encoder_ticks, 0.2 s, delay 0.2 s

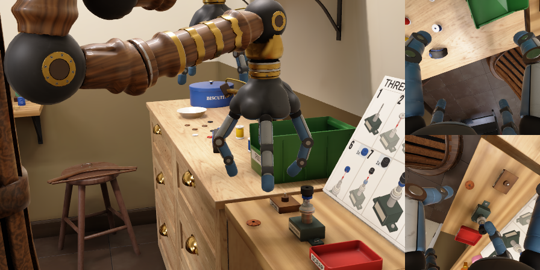R joints 5 -16 -4 117 -1 -101 41, 411 -238 124, 0 0 -100, 74 -67 0, 95, tips 0 -64 179, 146 0 157, 0 51 179, -146 0 157. L joints -73 41 88 107 -43 -104 63, 586 131 259, 0 0 -100, 0 -100 0, 195, tips 0 110 179, 110 0 179, 0 -110 179, -110 0 179. Torso joints 631. Camera -255 -940 444, 57 78 -25, 80 -60 -4
2102,1865,1998,3383,2032,896,2516,95,0,-64,179,146,0,157,0,51,179,-146,0,157,1221,2517,3050,3263,1561,868,2762,195,0,110,179,110,0,179,0,-110,179,-110,0,179,631

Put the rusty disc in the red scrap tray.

2074,1847,1984,3326,2026,972,2466,60,0,-44,176,146,0,157,0,32,163,-145,0,157,1221,2518,3050,3263,1561,868,2763,195,0,110,179,110,0,179,0,-110,179,-110,0,179,631
